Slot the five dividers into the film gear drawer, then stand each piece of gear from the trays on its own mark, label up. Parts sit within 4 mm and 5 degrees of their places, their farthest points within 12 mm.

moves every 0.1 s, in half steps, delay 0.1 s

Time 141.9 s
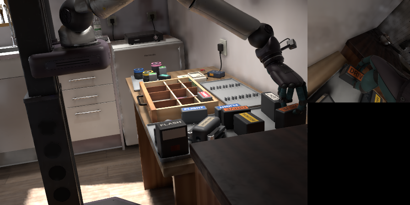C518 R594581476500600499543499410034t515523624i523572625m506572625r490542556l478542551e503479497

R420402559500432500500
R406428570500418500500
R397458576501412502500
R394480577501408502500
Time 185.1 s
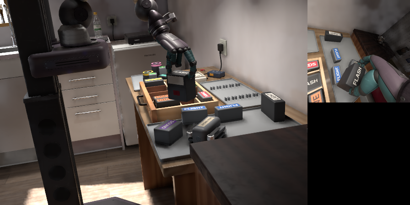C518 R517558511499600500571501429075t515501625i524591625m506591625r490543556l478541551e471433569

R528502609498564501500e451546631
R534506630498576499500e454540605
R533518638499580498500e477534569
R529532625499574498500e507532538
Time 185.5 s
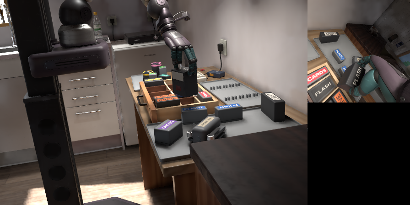C518 R522560528499600500542500409075t515501625i524591625m506591625r490543556l478541551e465439587

R522544602500560500500e534530515
R513548565500540500500e544528501
R506542536500524500500e543520491
R502528514e531512491
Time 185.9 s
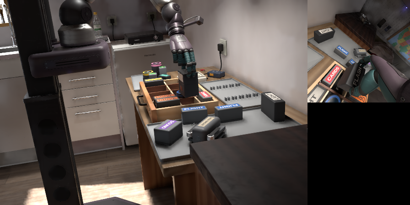C518 R525566541499600499517500402075t515501625i524591625m506591625r490543556l478541551e469443589

Re517506493
hold
R498500499
hold
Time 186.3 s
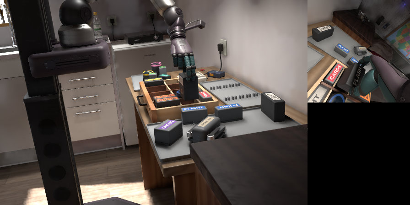C518 R526569542499600499514499401075t515501625i524591625m506591625r490543556l478541551e472445588

Rt499516501
hold
hold
hold
hold
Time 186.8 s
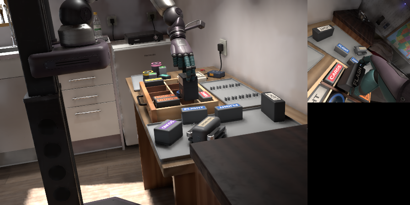C518 R526569542499600500514500401075t514501625i524591625m506591625r490543556l478541551e472445588

R499498496
R498498494
hold
Rt501516501
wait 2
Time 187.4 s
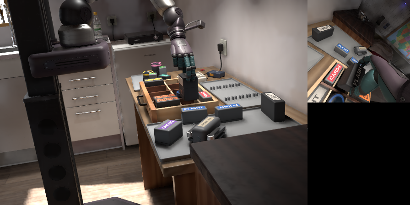C518 R526569542499600500514500401075t515501625i524591625m506591625r490543556l478541551e472445588

R498512499
R496528499502502499500e524514495
R496548499e540526494
R497558497e548532494
R497556497e545534497
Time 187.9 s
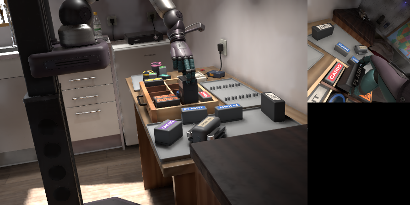C518 R525573542499600500513500401075t515501625i524591625m506591625r490543556l478541551e477448588

R497548497500500500500t501512501i499495501m500494500e537530497
R498532499t500504500i500498500m500498500e525520495
R498518499t500499500i500501500m500501500e517510493
Rt500497500i500503500m500503500
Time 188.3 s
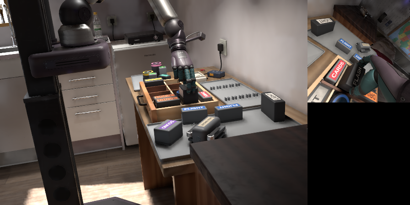C518 R525581542499600500513500401076t515501625i524592626m506592625r490543556l478541551e481451588

hold
Rt500498500
Rt500501500i500503500m500503500r500498502l500499501
Rt500500499r500499504l500499503
